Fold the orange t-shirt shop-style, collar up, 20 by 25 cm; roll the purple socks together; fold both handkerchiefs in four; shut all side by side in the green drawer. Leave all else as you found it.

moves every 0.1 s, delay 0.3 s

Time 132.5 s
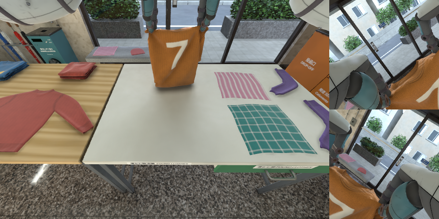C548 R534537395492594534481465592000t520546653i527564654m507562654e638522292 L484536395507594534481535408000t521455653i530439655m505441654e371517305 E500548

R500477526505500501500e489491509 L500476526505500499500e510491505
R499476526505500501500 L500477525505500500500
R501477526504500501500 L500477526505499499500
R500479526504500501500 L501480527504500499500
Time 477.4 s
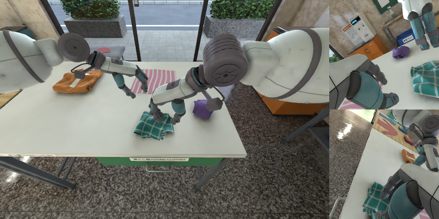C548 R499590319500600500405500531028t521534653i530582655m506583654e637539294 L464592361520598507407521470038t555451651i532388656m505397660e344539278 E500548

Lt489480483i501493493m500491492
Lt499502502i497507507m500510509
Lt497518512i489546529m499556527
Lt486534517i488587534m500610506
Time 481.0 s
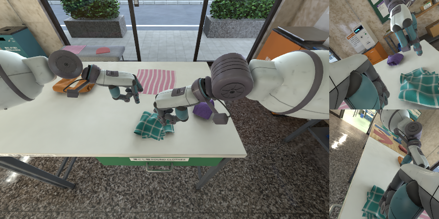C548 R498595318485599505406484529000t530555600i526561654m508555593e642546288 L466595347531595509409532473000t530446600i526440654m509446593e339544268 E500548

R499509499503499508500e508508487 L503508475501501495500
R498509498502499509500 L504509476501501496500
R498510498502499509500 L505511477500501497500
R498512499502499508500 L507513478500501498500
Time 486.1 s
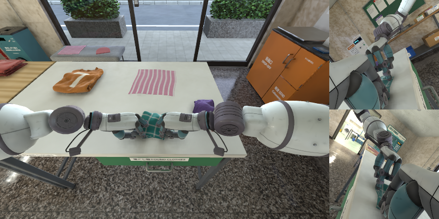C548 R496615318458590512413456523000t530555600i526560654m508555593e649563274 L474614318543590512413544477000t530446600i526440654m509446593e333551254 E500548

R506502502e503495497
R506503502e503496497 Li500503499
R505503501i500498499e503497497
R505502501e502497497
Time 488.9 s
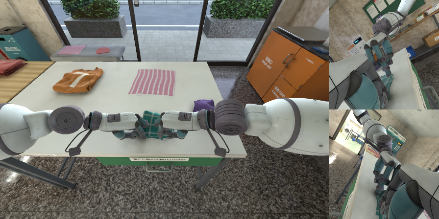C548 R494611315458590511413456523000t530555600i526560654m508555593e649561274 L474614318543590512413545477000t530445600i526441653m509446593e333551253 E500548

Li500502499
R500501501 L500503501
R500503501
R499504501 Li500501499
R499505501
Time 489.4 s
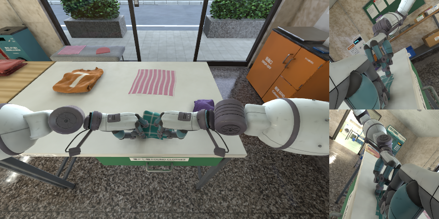C548 R494611315458590512413456523000t530555600i526560654m508555593e649562275 L474614318543590512413544477000t530446600i526442653m509446593e333551253 E500548

R499505502 Li499500500
R499505502
R499505501
R500505500
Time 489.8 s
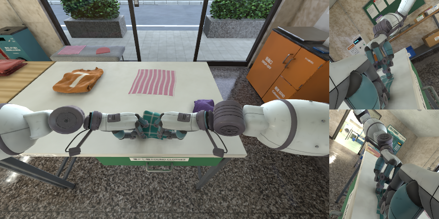C548 R494613316458590511413456523000t530555600i526560654m508555593e649563275 L474614318543590512413544477000t530446600i526442653m509446593e333551253 E500548

R501505500e500500500 Li500501500
R501505501e500499500
R503504501e501498499
R505503501i500499500e503497497
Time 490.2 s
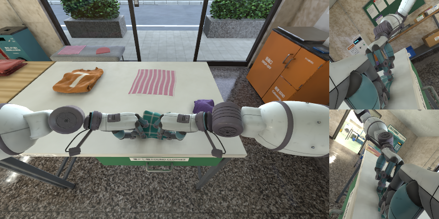C548 R494615316458590511413456523000t530555600i526560654m508555593e648564275 L474614318543590512413544477000t530446600i526441654m509446593e333551253 E500548

R506502501e504496496
R506502502i500497499e503496496
R506502502i500497499e504496496 Li500502499
R506502502i500496499e503496497
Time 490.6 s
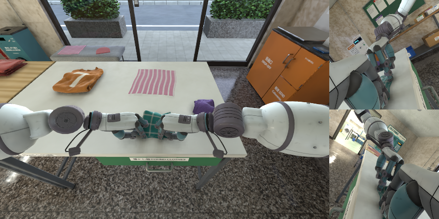C548 R495615316458590512413456523000t530555600i526562654m508555593e649563274 L474614318543590512413545477000t530445600i526440654m509446593e333551253 E500548

R506502502e503496497 Li500502499
R506502502e503495497 Li500503499
R506502501i501495498 Li500504499
R506502501i501494498
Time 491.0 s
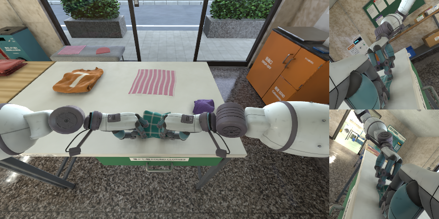C548 R497615316457590512413456523000t530555600i525562654m508555593e650561273 L474614318543590512413545477000t530445600i526440654m509446593e333551254 E500548

R505502501
R504502501i501494498
Ri501494498
hold
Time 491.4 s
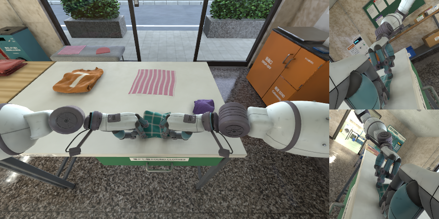C548 R499615317457590512413456523000t530555600i526561654m508555593e652559272 L474614318543590512413545477000t530445600i526439654m509446593e333551254 E500548

hold
R501495501 L499495501
R502487501 L498486501
R503478502499502500500i500499500 L496478503500498501500i500502499
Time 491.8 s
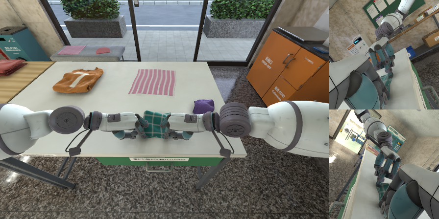C548 R500615317458590512413456523000t530555600i526559653m508555593e652559271 L474614318543590512413545477000t530445600i526440654m509446593e333551253 E500548

R504474505499504499500i500501500 L493475506499496502500i500501500
R507475511499506497500 L488477513499493503500i500499500
R511479518499509496500 L484480519498489504500i500499500
R513481522498511496500i500501500 L482482522498488504500i500501500e497486494
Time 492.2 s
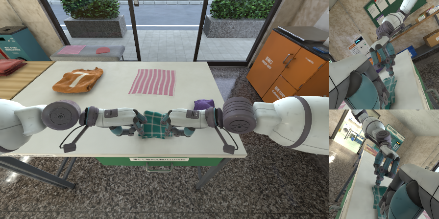C548 R501609317458590512414456525000t530554600i526559653m508555593e653556270 L472608319542590512413544475000t530446600i526441653m509446593e332549252 E500548

R513482523498512496500 L483483522498488505500i500501500e498487497
R511484525498513496500 L485485525498488505500i500501500e500490502
R509486526498513496500 L486487528498488505500
R507488529498513496500e493494513 L488490530498489504500i500501500
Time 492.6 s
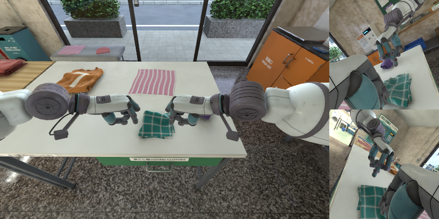C548 R506600325465592515416462538000t530554600i526559653m508555593e654553269 L465599327535593515416538461000t530445600i526441653m509446593e331544249 E500548

R505489530497513496500 L491491531497490504500
R503491530497512496500 L491492532497490504500i500501500
R502492531497512496500 L492492532497490504500
R501492531497513496500 L492493532497490504500e508494519
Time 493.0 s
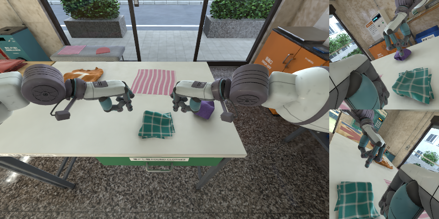C548 R510594337473595517422469555000t530554600i526559653m508555593e653550272 L460594339526595517422531446000t530445600i526440654m509446593e331540252 E500548

R502492531497513496500 L492493532498490504500e508492519
R502492532497513496500 L492493532498491504500
R502494530497512496500e483494522 L493494531497491504500
R502492529497511496500e484491520 L493492529497491504500
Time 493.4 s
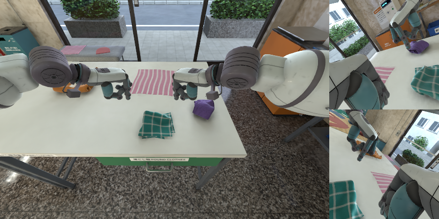C548 R511591351482597516432476570000t530554600i526559653m508555593e647550281 L456591353519597515429524434000t530445600i526440654m509446593e334540260 E500548

R502493526498510497500e484493518 L493494526498492504500i500501500
R501495520498508497500 L495496521499494503500
R501497515499506498500 L496497516499495502500i500501500
R500498508500504499500 L498497508
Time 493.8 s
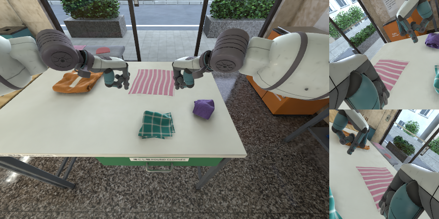C548 R513588363490599513444484581000t530554600i526559653m508555593e641547290 L452588365512599512437517424000t530445600i526440654m509446593e338536268 E500548

hold
hold
hold
hold
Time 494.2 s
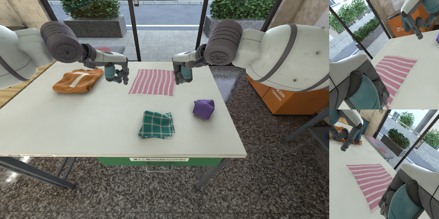C548 R513587369493599512451486586000t530554600i526559653m508555593e636545294 L450587371509599511442514420000t530445600i526441654m509446593e341535273 E500548

Lt500500509i499490503m500500505
Lt497509533i498474505m499496524
Lt494537551i501446503m497470551
Lt493559543i504442498m497442553
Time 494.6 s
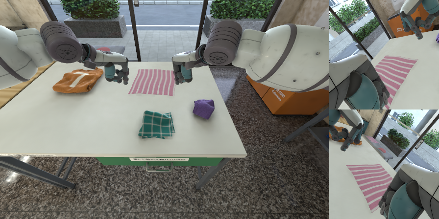C548 R513587369493599512451486586000t530554600i526559653m508555593e636545294 L450586371509599511442514420000t530445600i526440654m509446593e341535273 E500548

Lt495558520i505456496m498431535
Lt498535501i504477495m500452511
Lt499515497m500476501
Lt499506498
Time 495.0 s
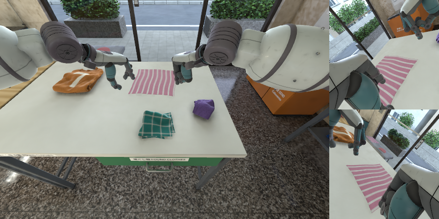C548 R513587369493599512451486586000t530554600i526559653m508555593e636545294 L450586371509599511442514420073t523489655i527385657m505406650e341535273 E500548

hold
Rt500501500i499502501 Li500499500
Rt499501508i499512503m500500505
Rt497492533i497532505m499504524
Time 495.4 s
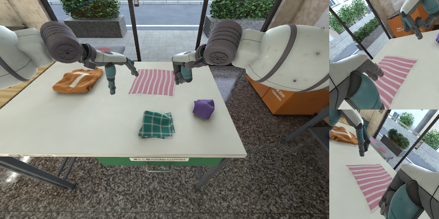C548 R513587369493599512451486586000t530554600i526559653m508555593e636545294 L450586371509599511442514420119t521514652i530371654m505370655e341535273 E500548

Rt494464551i500552503m498530551
Rt493441543i503556498m498558553
Rt495441520i505540496m499569535
Rt498465503i505525495
